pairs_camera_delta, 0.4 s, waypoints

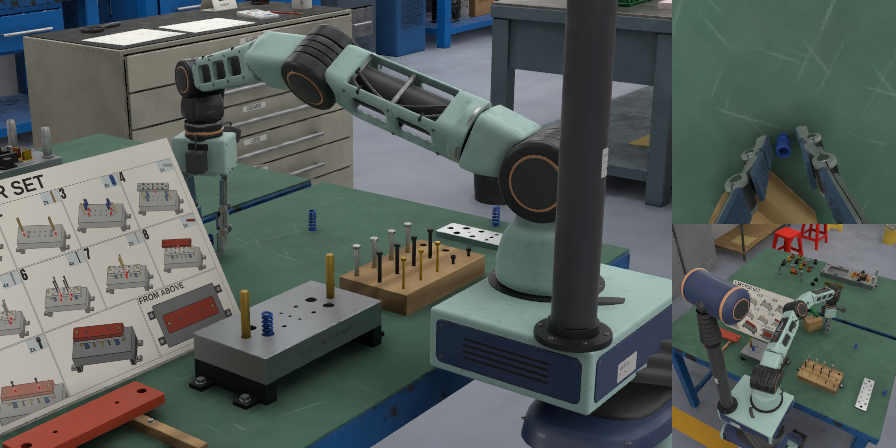R -218 24 1935, 2 95 31, 97 6 -24, 31. Base. Camera 1484, -1 -95 -32

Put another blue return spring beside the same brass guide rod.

position x=+0 y=+0 z=+0 rotation rx=-0.2 ry=-0.7 rz=-0.3 grip=-31 | base forward=+0 left=+0 turn_left=+0.0
